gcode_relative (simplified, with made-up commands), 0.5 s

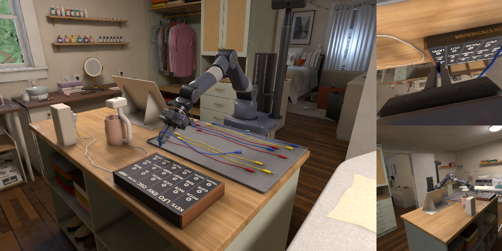R 836 66 111, 73 1 -68, -10 99 -9, 10. Base. Camera 1377 697 470, -69 -63 -34, -67 74 -1

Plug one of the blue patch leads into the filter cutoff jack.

G91 G1 X70.0 Y51.1 Z-13.6 A5.2 B-5.6 C-5.7 S0.0
